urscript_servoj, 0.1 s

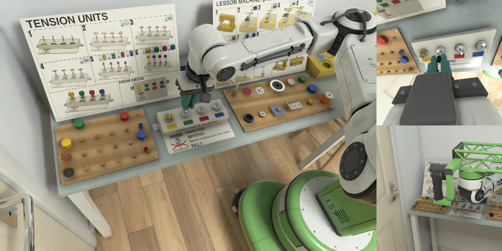R joints 124 90 -100 129 83 -76 93, 506 -398 84, 10 0 -99, -99 -5 -10, 12. Torso joints 371. Base. Camera 722 42 704, -26 -49 -83, -95 30 12
servoj([2.1715, 1.5672, -1.7490, 2.2533, 1.4504, -1.3345, 1.6145])
rq_move(222)
set_torso([0.371])
set_base([0.000, 0.000, 0.0000])

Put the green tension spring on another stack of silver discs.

servoj([2.1706, 1.5486, -1.7723, 2.2507, 1.4207, -1.3275, 1.6177])
rq_move(231)
